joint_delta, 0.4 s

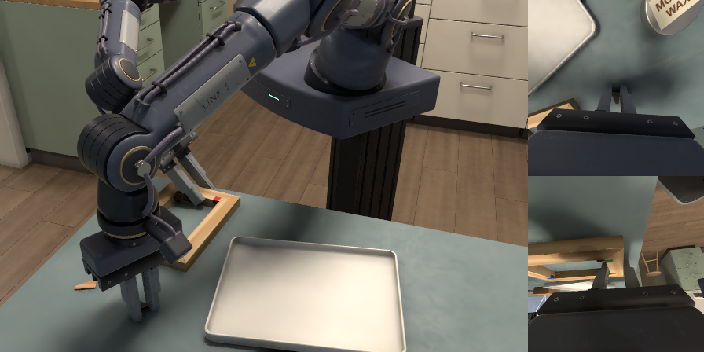R joints -8 93 52 58 -39 59 -77, 442 240 818, -37 54 -76, -82 -57 0, 25. L joints 25 64 10 44 -31 67 -92, 620 426 812, 0 0 -100, 99 14 0, 15. Torso joints 517. Camera 761 927 1316, -46 -71 -53, -84 54 0

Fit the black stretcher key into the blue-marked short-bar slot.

R483442518533507496576475 L486429497538512533541485 T499
